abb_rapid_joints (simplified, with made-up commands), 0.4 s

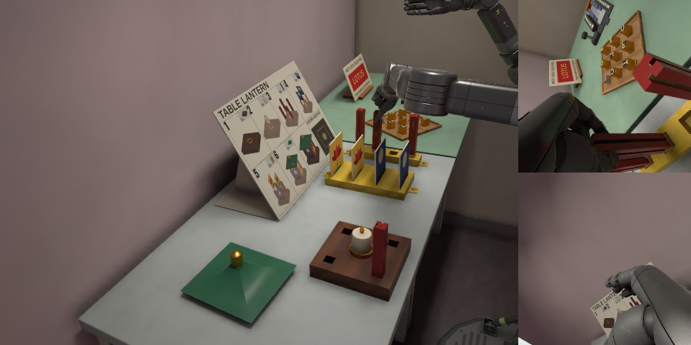R joints 39 56 6 115 -84 53 -101, 443 -252 492, 16 99 3, 99 -17 3, 96, tips 15 -12 123, 21 106 124, 4 106 125, -13 107 122, -28 104 102. L joints 95 3 -104 73 86 -34 -24, 545 -156 146, 47 0 -88, 0 100 0, 6, tips 15 -32 124, 15 -63 125, 6 -44 66, -10 -41 59, -21 -40 53. Torso joints 382. Base. Camera 199 1169 725, 46 -74 -49, -87 -48 -9
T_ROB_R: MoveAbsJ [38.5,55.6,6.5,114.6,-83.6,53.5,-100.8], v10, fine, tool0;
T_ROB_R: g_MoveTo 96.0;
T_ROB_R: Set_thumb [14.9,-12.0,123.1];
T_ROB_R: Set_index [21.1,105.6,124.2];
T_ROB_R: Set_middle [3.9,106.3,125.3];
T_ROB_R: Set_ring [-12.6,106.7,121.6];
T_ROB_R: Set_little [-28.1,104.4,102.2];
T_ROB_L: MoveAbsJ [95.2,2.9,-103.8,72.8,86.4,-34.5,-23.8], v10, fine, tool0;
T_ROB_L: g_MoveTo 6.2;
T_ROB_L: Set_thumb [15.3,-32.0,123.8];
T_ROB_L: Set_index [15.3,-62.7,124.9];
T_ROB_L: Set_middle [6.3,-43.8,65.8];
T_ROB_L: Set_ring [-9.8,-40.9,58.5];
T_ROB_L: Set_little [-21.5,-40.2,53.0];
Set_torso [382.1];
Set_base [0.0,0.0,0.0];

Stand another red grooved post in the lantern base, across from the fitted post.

T_ROB_L: MoveAbsJ [95.4,3.1,-103.7,73.2,86.3,-34.6,-23.6], v10, fine, tool0;
T_ROB_L: g_MoveTo 0.0;
T_ROB_L: Set_thumb [21.0,-72.4,102.1];
T_ROB_L: Set_index [24.3,-22.7,101.0];
T_ROB_L: Set_middle [6.3,-44.8,62.7];
T_ROB_L: Set_ring [-9.8,-42.3,55.8];
T_ROB_L: Set_little [-21.3,-40.8,51.9];
Set_base [0.0,0.1,0.0];
